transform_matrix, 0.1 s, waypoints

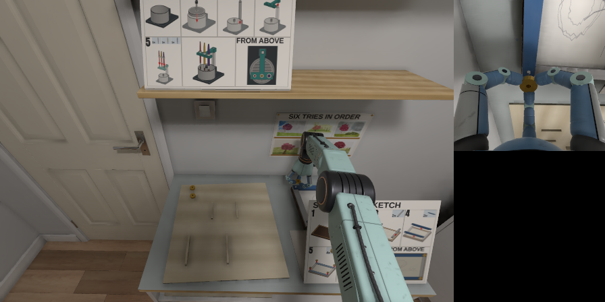R 685 -128 66, 0 0 -100, -90 44 0, 21, tips 0 -19 132, 16 9 132, -15 8 131. Base. Camera 56 211 771, 78 1 -63, 1 -100 0
matrix: -0.438 -0.899 -0.001 0.685 -0.899 0.438 -0.002 -0.128 0.002 0.000 -1.000 0.066; gripper: 0.021; thumb: 0.000 -0.019 0.132; index: 0.016 0.009 0.132; middle: -0.015 0.008 0.131
base: 0.000 0.000 0.000

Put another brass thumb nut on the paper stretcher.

matrix: -0.444 -0.896 0.000 0.685 -0.896 0.444 0.000 -0.128 0.000 0.000 -1.000 0.065; gripper: 0.006; thumb: 0.000 -0.013 0.128; index: 0.007 0.003 0.126; middle: -0.006 0.004 0.126
